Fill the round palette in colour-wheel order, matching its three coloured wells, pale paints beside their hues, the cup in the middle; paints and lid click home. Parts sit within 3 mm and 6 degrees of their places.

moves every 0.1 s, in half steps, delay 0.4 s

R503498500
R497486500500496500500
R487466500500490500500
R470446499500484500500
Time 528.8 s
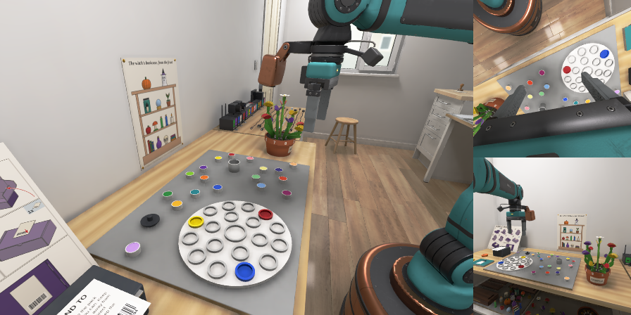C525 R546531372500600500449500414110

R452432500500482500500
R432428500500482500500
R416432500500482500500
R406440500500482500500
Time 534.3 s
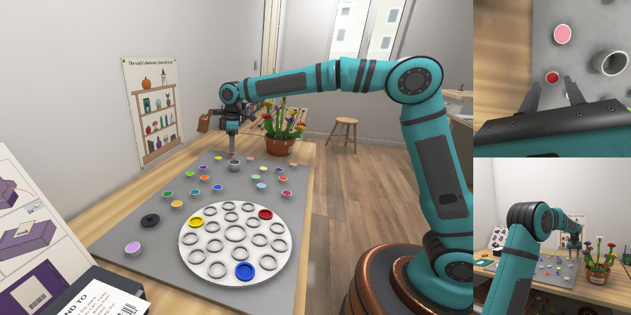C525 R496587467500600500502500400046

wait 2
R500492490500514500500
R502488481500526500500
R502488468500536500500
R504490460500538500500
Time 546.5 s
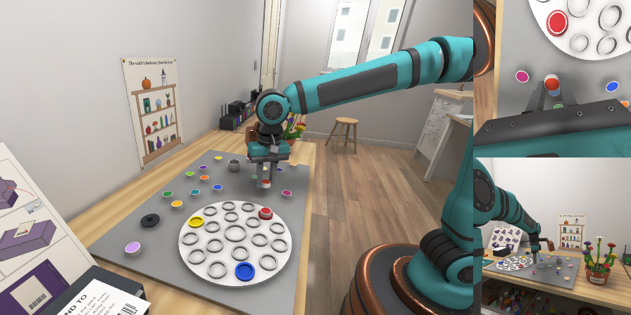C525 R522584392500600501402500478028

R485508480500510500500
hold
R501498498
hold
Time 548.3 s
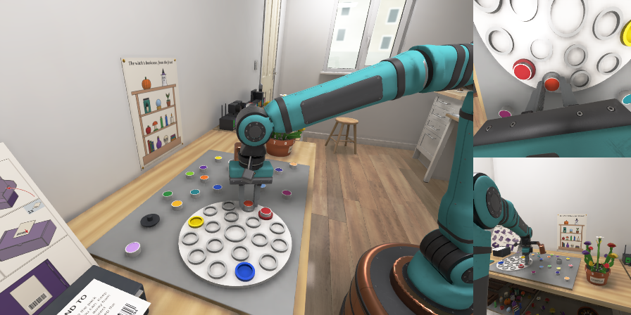C525 R510593377499600501400499491029

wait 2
R504498501498500499518
R504496501
R502494501
R502490501
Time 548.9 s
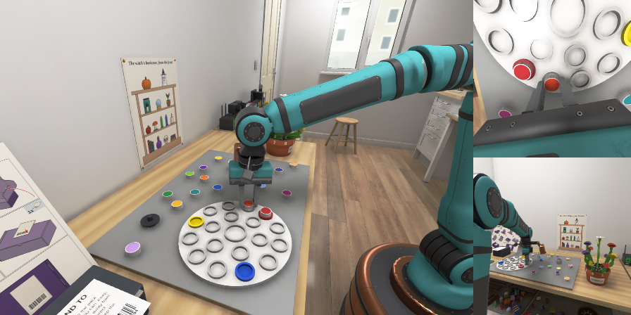C525 R510593377500600500400500491028

R502476501
R499462504500502500500
R480458525500506500500
R456466549500512500500
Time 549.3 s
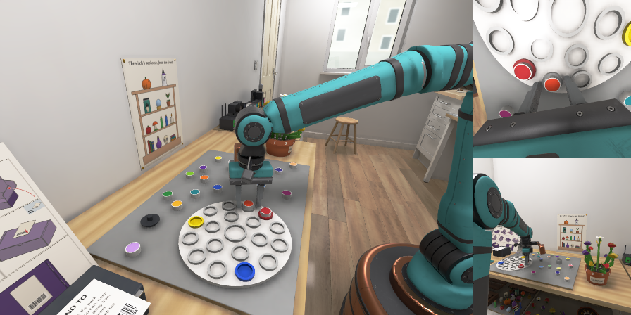C525 R510593377500600500400500491046

R434480575500514500500
R423488585500516500500
R420494589500516500500
R420496589502516501500
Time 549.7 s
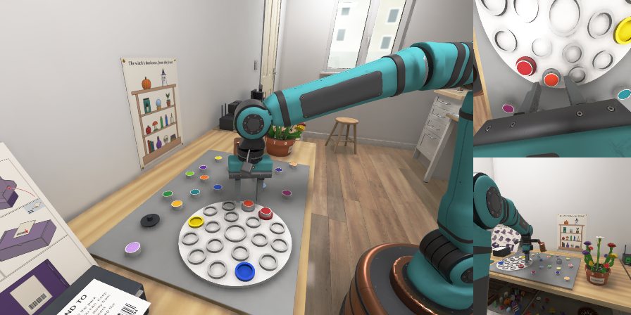C525 R509588378500600500400500492046

R418496591502516501500
R421498591502516501500
R426500584500516500500
R434504575500516500500
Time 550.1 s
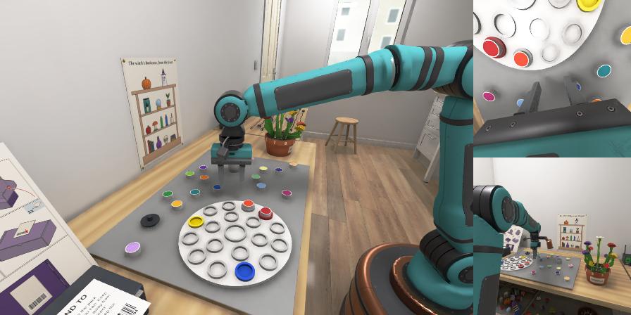C525 R496585392501600500400501502046

R451506556502516501500
R466508540500514503500
R484504520500510503500
hold
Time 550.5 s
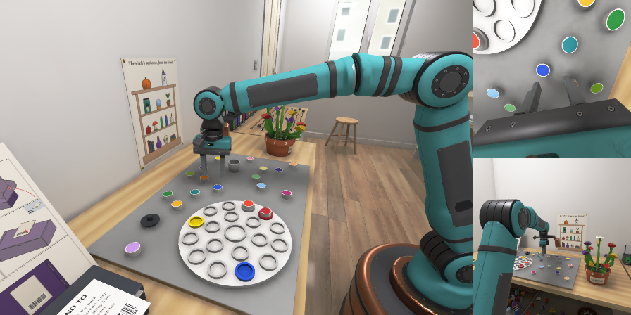C525 R481585408501600500401501512046

hold
hold
R504518501
R504538501
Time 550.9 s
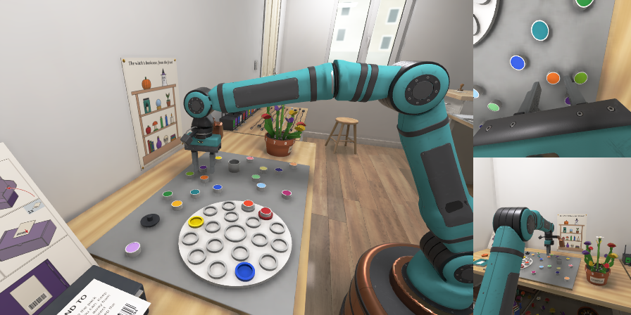C525 R473587417500600500402500520046

R504544501
R503532500
R503514500500500500500
hold
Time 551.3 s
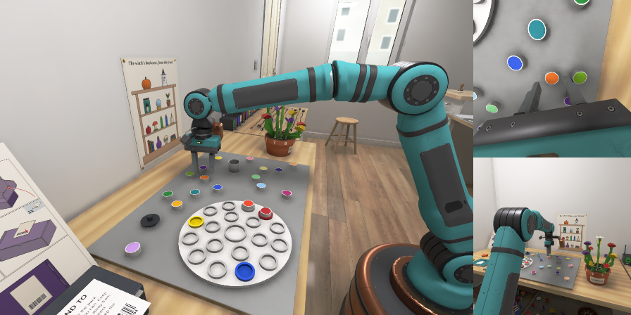C525 R473589417500600500402500521046

hold
hold
R503496500500500500460
R503496500500500500460
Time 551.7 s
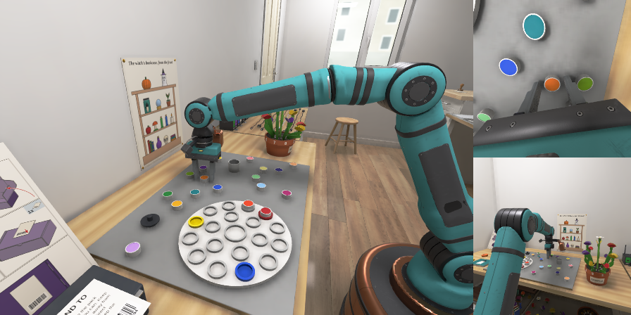C525 R473595417500600500402500521046

R502496501500500500464
hold
R502488501
R503468500
R511450486500504500500
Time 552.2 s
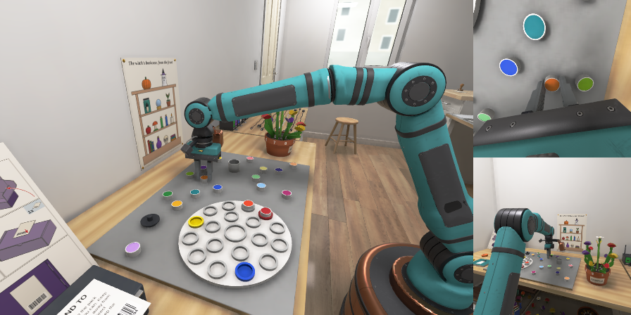C525 R473595417500600500402500521028

R527442460500510500500
R544450428500516500500
R558466403500518500500
R565482391500518500500
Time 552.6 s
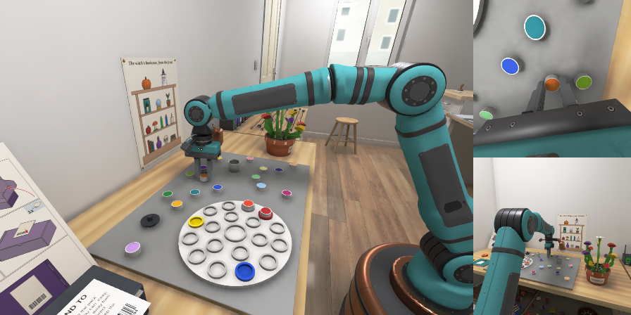C525 R473592417500600500402500521028

R569494386500518500500
R568500391500518500500
R563502400498518499500
R551506418498518499500
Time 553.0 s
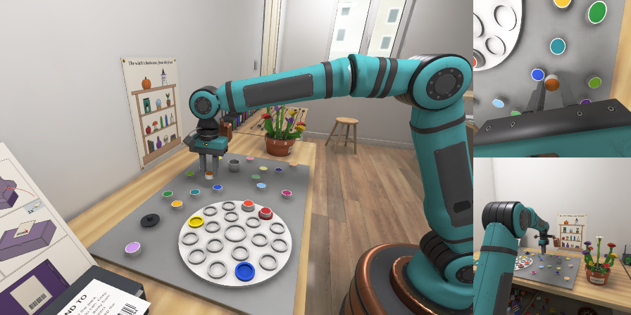C525 R481585403500600500405500530028

R537512440497520500500
R523512464499516502500
hold
R505500497
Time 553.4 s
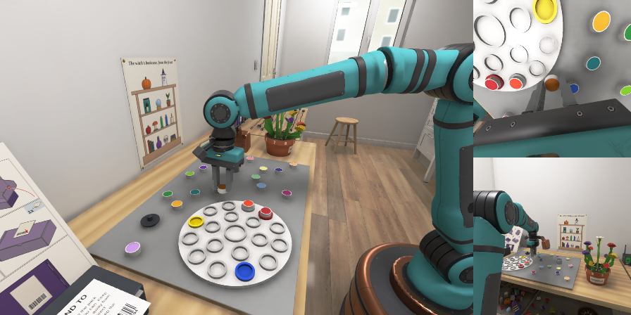C525 R492585384500600501409500541028

hold
hold
R502510501
R502522501
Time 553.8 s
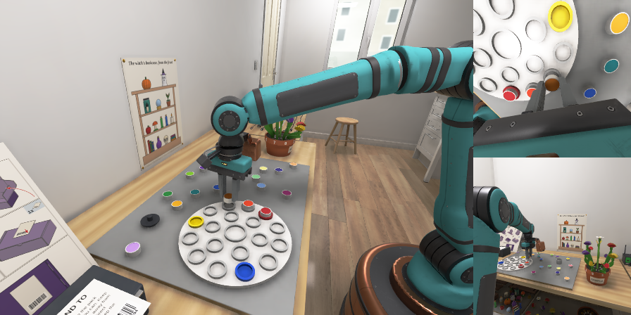C525 R496587378500600500413500549028

R503528500
R503528500
R503530500
R502534501
R502536501
R502532501500500497500
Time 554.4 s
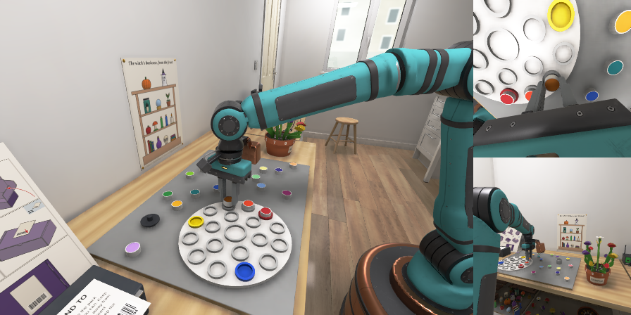C525 R496591378500600500413500549028

R503516500
R503502500
R503498500
hold
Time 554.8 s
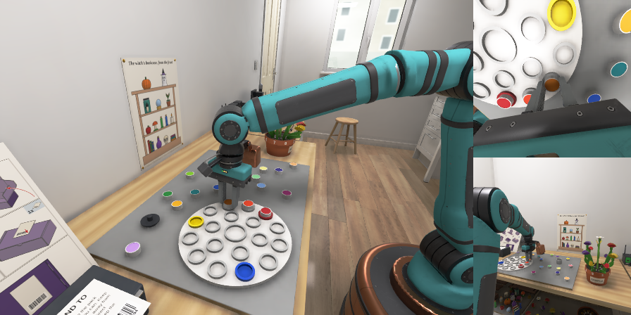C525 R496593378499600500413499549029

hold
R503498500500500500518
R503496500
hold
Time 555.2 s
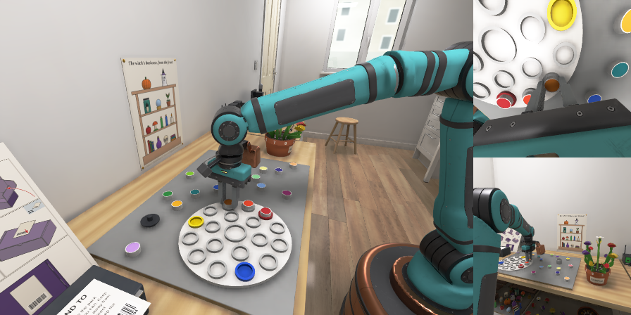C525 R496593378500600500413500549028

R504492501
R503476502
R499462502500502500500
R473458502500506500500
R443466501500510500500
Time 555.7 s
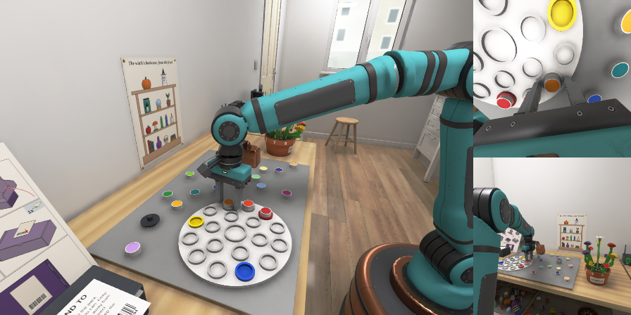C525 R496593378500600500413500549046

R415478502500514500500
R402486502500514500500
R396494502500514500500
R396498502500514500500
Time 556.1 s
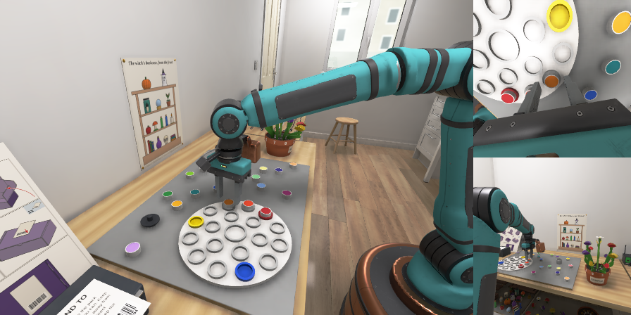C525 R495588378500600500413500550046

R404500503500514500500
R415502502499514502500
R436506501499514502500
R456508501499514502500
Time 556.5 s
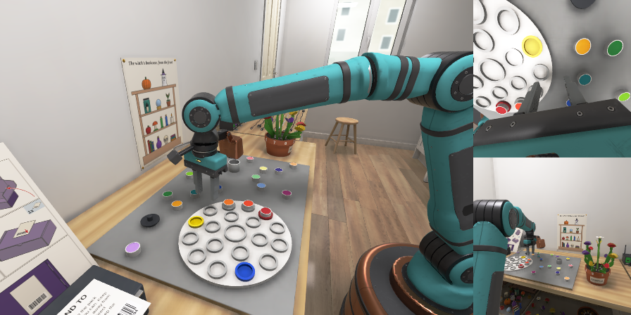C525 R478585378500600500418500557046

R479504501
hold
hold
hold
